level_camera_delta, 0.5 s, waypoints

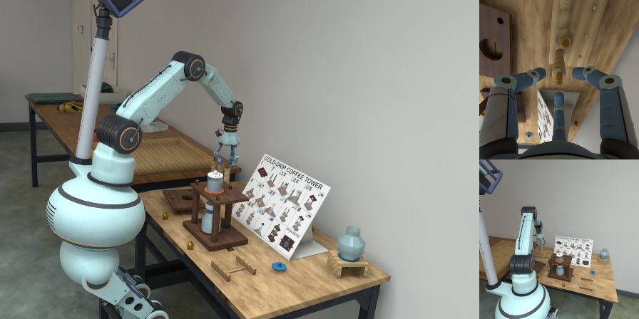R 7 663 2060, 1 100 0, 99 -1 16, 47, tips 0 -32 146, 27 16 146, -27 16 146. Base. Camera 839, 3 30 95, 100 -9 0

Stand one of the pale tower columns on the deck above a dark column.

R500538500t500500500i500500500m500500500 B500500500
